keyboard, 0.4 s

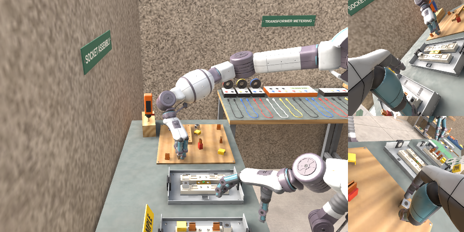R 18 707 1149, 0 100 1, 37 1 -93, 17, tips 21 32 153, 23 84 155, 9 54 93. L 203 622 708, -31 95 6, 80 30 -52, 119, tips 21 14 152, 30 -130 154, 6 -130 154. Base. Camera 1592, -1 41 91, 100 1 0

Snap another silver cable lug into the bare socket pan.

R> x6 thumb 0 4 0 index 0 -3 0
